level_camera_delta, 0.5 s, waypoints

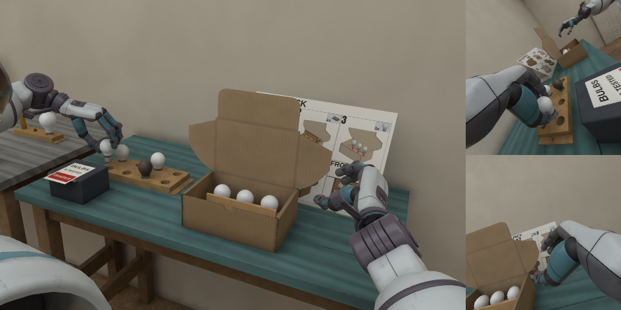R 229 389 782, -39 42 82, 68 -46 56, 60, tips 21 18 153, 30 98 155, 6 98 154. L -375 459 1172, 42 90 6, -90 41 12, 35, tips 21 -29 153, 34 -86 155, 9 -85 154. Base. Camera 561, 1 38 92, 100 -3 0

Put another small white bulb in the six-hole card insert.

R500500500500500500499t500500500i500500500m500500500 L534425436500506500485t501489498i499507499m500504498
